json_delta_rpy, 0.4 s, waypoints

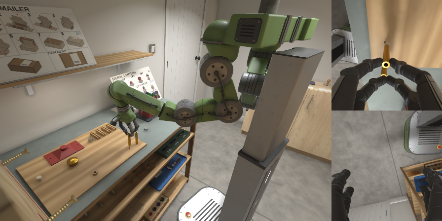R 164 -463 90, 0 0 -100, 0 100 0, 126, tips 18 -74 147, 18 74 147, -18 74 147, -18 -74 147. L 390 399 109, 5 -20 -98, 97 24 0, 8, tips 18 10 146, 18 -14 146, -18 -5 145, -18 5 146. Base. Camera -272 745 635, 66 -58 -48, -65 -76 3

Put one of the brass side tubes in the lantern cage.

{"right": {"position": {"x": 0.7, "y": -0.1, "z": -0.1}, "index": {"index_x": 0.0, "index_y": -0.1, "index_z": 0.0}, "middle": {"middle_x": 0.0, "middle_y": -0.1, "middle_z": 0.0}}, "left": {"position": {"x": 118.3, "y": -88.4, "z": 45.3}, "rotation": {"roll": 0.7, "pitch": 0.1, "yaw": -0.1}, "grip": 0.00, "thumb": {"thumb_x": 0.0, "thumb_y": -11.5, "thumb_z": -5.4}, "index": {"index_x": 0.0, "index_y": 17.0, "index_z": -7.0}, "middle": {"middle_x": 0.0, "middle_y": 14.4, "middle_z": -7.5}, "ring": {"ring_x": 0.0, "ring_y": -15.0, "ring_z": -7.2}}, "base": {"forward": -0.1, "left": -0.2, "turn_left": 0.0}}
